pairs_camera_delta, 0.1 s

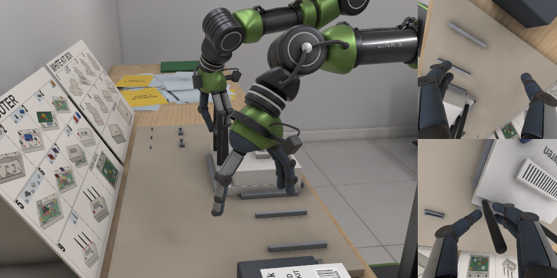R 17 -31 956, 11 96 25, 56 15 -81, 18, tips 0 -18 145, 12 17 146, -12 17 146. L 74 92 640, 1 93 38, -85 21 -48, 122, tips 0 70 145, 12 -69 146, -12 -69 146. Base. Camera 435, -1 -93 -38

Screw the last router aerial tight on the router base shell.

R: position x=-1 y=+0 z=-1 rotation rx=-0.7 ry=-34.0 rz=-13.4 grip=-1 thumb thumb_x=+0 thumb_y=+0 thumb_z=+0 index index_x=+0 index_y=+0 index_z=+0 middle middle_x=+0 middle_y=+0 middle_z=+0 | L: position x=+0 y=+0 z=+0 grip=-1 thumb thumb_x=+0 thumb_y=+0 thumb_z=+0 index index_x=+0 index_y=+0 index_z=+1 middle middle_x=+0 middle_y=+0 middle_z=+0 | base forward=+0 left=+0 turn_left=+0.0
